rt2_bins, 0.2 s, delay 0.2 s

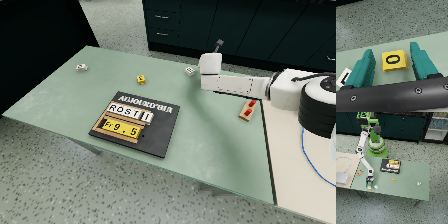R 1130 94 58, 80 -11 -59, -14 -99 1, 60. Base. Head 10 56. Camera 512 208 484, 54 10 -83, 18 -98 0

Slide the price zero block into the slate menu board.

0 128 127 127 128 128 128 93 128 128 128 128 128
